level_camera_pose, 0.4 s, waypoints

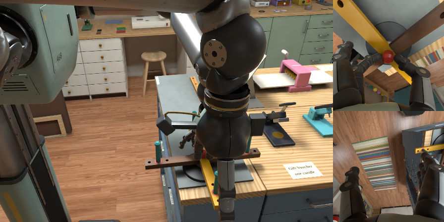R 78 340 306, 0 100 -1, -2 1 100, 126, tips 0 -75 145, 23 74 147, 0 74 147, -23 74 147. L 117 597 675, -1 100 3, 80 3 -60, 24, tips 0 20 144, 23 -78 145, 0 -22 146, -23 -77 145. Base. Camera 1544, -1 54 84, 100 2 0
R519585327500600499498501600126t500500500i500500500m500500500r500500500 L529649419499600503580503440024t500500500i500500500m500500500r500500500 B500500500

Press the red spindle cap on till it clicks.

L529648419499600503580503440036t500507501i500478486m500495500r500478486
